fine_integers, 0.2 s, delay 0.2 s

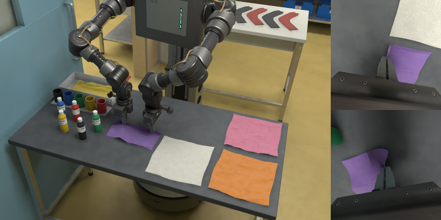R 417 -78 22, 0 0 -100, -100 -9 0, 2. L 403 75 22, 0 -1 -100, 100 10 0, 2. Base. Camera 1536 729 1142, -71 -37 -61, -47 88 1
41744,-7827,2231,-23170,21187,0,223,40257,7468,2172,21100,23222,-57,217,0,0,0

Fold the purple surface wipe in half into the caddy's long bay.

42635,-7765,6057,-23416,20913,-48,395,40765,7664,6032,20891,23460,-78,338,2,0,2
